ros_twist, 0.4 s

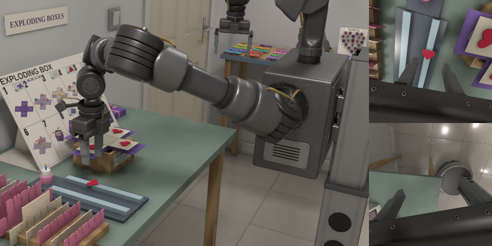R 391 -361 274, 0 0 -100, -95 -32 -1, 110. L 520 368 103, 1 -1 -100, 0 -100 1, 48. Base. Camera -158 1318 653, 37 -86 -36, -91 -42 5

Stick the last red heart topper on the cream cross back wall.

right_twist: {linear: {x: 0.000, y: 0.000, z: 0.000}, angular: {x: 0.00, y: 0.00, z: 0.00}}
right_gripper: {position: 0.110}
left_twist: {linear: {x: -0.008, y: 0.010, z: -0.105}, angular: {x: 0.00, y: 0.00, z: 0.00}}
left_gripper: {position: 0.048}
cmd_vel: {linear: {x: 0.000, y: 0.000}, angular: {z: 0.000}}
